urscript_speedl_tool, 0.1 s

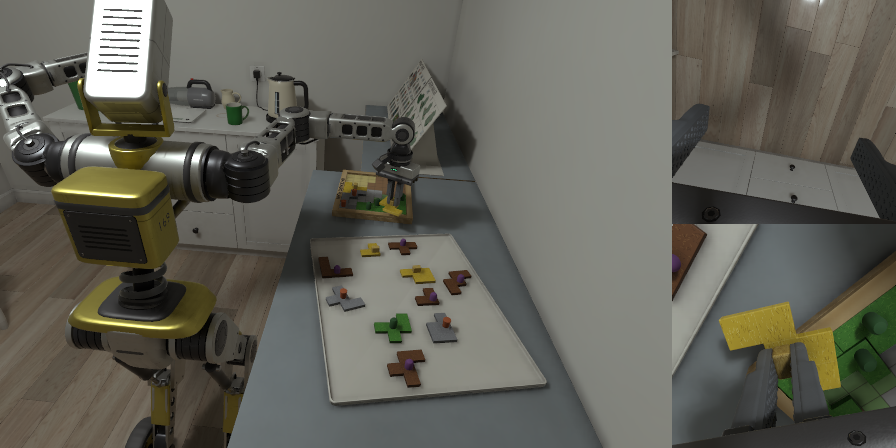R 192 560 1011, 0 100 -1, -82 0 58, 12. L -606 450 1222, 0 100 0, -100 0 9, 110. Base. Camera 644, 2 54 84, 100 -4 0

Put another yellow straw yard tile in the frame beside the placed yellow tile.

speedl(in_tool([-0.168, 0.216, 0.001, 0.03, 0.01, -0.54]), a=5) # right
rq_move(254) # right
speedl(in_tool([0.000, 0.000, 0.000, 0.00, 0.00, 0.00]), a=5) # left
rq_move(0) # left
set_base([0.000, 0.000, 0.00])
